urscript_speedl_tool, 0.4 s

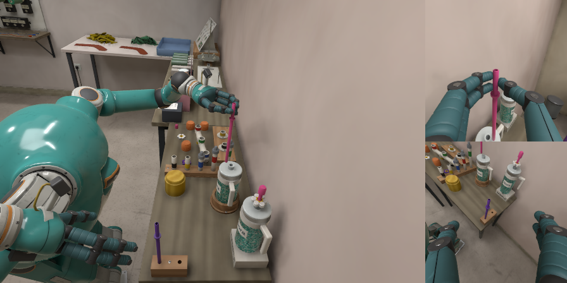R -164 413 266, 61 67 43, 72 -25 -65, 126, tips 0 -75 146, 12 74 147, -12 74 147. L 84 321 630, 71 3 -71, -71 0 -71, 5, tips 0 10 145, 12 -12 146, -12 -12 147. Base. Camera 718, 5 57 82, 100 -9 0

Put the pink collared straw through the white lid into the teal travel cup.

speedl(in_tool([0.000, 0.000, 0.000, 0.00, 0.00, 0.00]), a=5) # right
rq_move(0) # right
set_thumb([0.000, 0.000, 0.000]) # right
set_index([0.000, 0.000, 0.000]) # right
set_middle([0.000, 0.000, 0.000]) # right
speedl(in_tool([-0.012, -0.025, 0.017, 0.00, 0.00, 0.00]), a=5) # left
rq_move(255) # left
set_thumb([0.000, 0.000, 0.000]) # left
set_index([0.000, 0.000, 0.000]) # left
set_middle([0.000, 0.000, 0.000]) # left
set_base([0.000, 0.000, 0.000])
